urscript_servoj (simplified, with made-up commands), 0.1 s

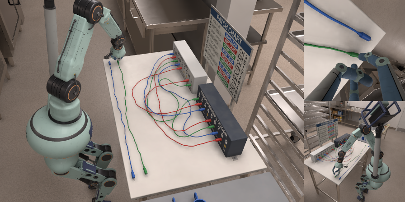R joints -47 21 117 30 20 -71, 273 424 35, 1 43 -90, 0 90 43, 29, tips 0 28 102, 17 10 147, -17 9 146. Torso joints 222. Base. Camera 131 -1050 1037, 18 71 -68, 97 -24 0
servoj([-0.8245, 0.3621, 2.0333, 0.5304, 0.3453, -1.2476])
rq_move(204)
set_thumb([0.000, 0.028, 0.102])
set_index([0.017, 0.010, 0.147])
set_middle([-0.017, 0.009, 0.146])
set_torso([0.222])
set_base([0.000, 0.000, 0.0000])

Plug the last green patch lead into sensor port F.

servoj([-0.8231, 0.3728, 2.0348, 0.5490, 0.3355, -1.2681])
set_base([0.000, 0.000, -0.0001])
